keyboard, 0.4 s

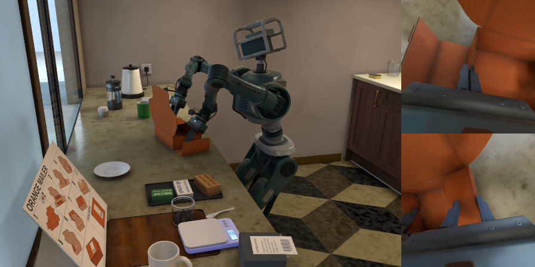R -160 601 1874, -38 87 -31, -46 11 88, 39. L -69 656 1679, -55 78 -30, -48 0 88, 2. Base. Camera 692, 0 34 94, 100 0 0

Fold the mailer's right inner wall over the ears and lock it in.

R> s1 i1 j1 L> x2 B 0 0 0.1
